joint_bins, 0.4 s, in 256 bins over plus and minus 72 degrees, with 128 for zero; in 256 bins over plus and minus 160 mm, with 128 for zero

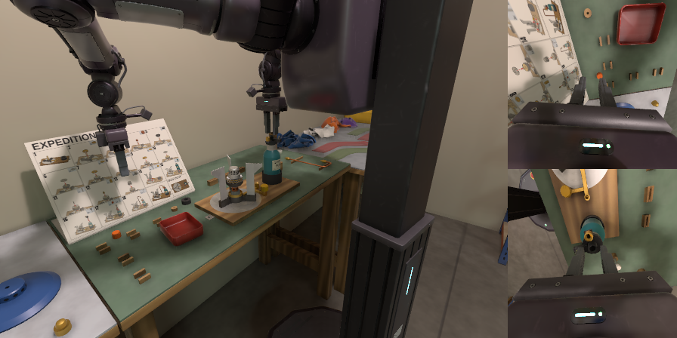R joints 123 17 -129 120 -51 14 -88, 380 -68 216, 0 0 -100, 100 9 0, 28. L joints 116 73 -132 98 -72 5 -163, 437 434 181, 0 0 -100, -99 12 0, 22. Torso joints 839. Base. Camera -323 558 434, 74 -57 -36, -62 -79 -4

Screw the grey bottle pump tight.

126 126 125 126 131 125 128 64 128 128 128 128 128 128 128 52 128 128 128 128
